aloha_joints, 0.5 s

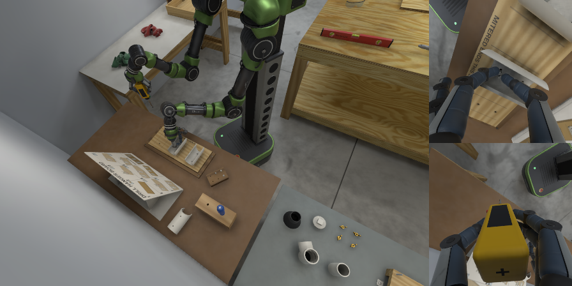R joints -13 28 114 -23 -107 -158, 587 -150 1094, -1 0 -100, -92 39 1, 35, tips 0 -26 144, 12 26 146, -12 27 146. L joints -16 13 101 -34 -98 -122, 551 146 906, -5 -4 -100, 60 80 -6, 42, tips 0 10 145, 12 -10 147, -12 -89 139. Torso joints 642. Base. Camera 565 839 1907, -16 -49 -86, -87 49 -11
[-0.273, 0.236, 1.759, -0.600, -1.710, -2.121, 0.33, 0.000, 0.010, 0.145, 0.012, -0.010, 0.147, -0.012, -0.089, 0.139, -0.220, 0.494, 1.987, -0.401, -1.867, -2.761, 0.28, 0.000, -0.026, 0.144, 0.012, 0.026, 0.146, -0.012, 0.027, 0.146, 0.642, 0.000, 0.000, 0.000]

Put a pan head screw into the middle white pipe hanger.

[-0.263, 0.236, 1.732, -0.577, -1.697, -2.116, 0.32, 0.000, 0.009, 0.146, 0.012, -0.008, 0.147, -0.012, -0.089, 0.139, -0.221, 0.496, 1.988, -0.401, -1.870, -2.762, 0.16, 0.000, 0.006, 0.131, 0.012, -0.004, 0.132, -0.012, 0.000, 0.137, 0.642, 0.000, 0.000, 0.000]
